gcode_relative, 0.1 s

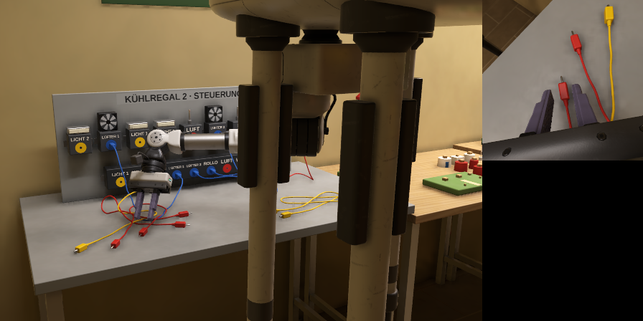R 651 219 53, -47 38 -80, 63 78 0, 28. Base. Camera -566 554 508, 86 -45 -24, -46 -89 0

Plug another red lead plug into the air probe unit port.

G91 G1 X-1.2 Y0.8 Z-9.3
